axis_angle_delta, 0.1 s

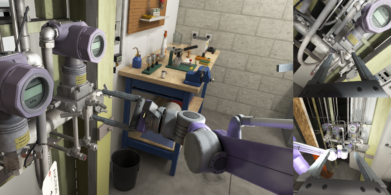R 249 -74 1368, 29 94 -20, 94 -32 -15, 80. L 483 300 1204, 68 73 0, 48 -45 75, 64. Camera -60 426 1495, 82 -39 -42, -38 -92 10

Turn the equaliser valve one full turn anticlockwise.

right position: 0.0 0.0 0.0
left position: 0.0 0.0 0.0; rotation: 0.69 0.72 0.00 18.2
